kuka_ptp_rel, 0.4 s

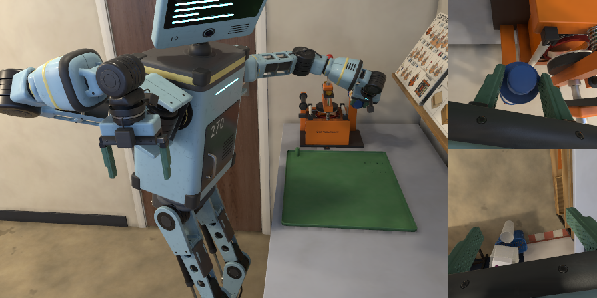R joints 71 138 -40 128 -54 98 -102, 126 -498 1234, 0 1 -100, 97 26 1, 110. L joints 97 59 -108 55 58 -94 99, 429 710 997, -35 65 -68, -94 -24 26, 45. Torso joints 506. Base. Camera 617 -1095 1627, -40 81 -43, 91 41 -7

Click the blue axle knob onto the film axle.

L: PTP_REL {A1 2.88, A2 -1.51, A3 1.73, A4 4.63, A5 -0.34, A6 -6.79, A7 2.46}
L: GRIP(69.5)
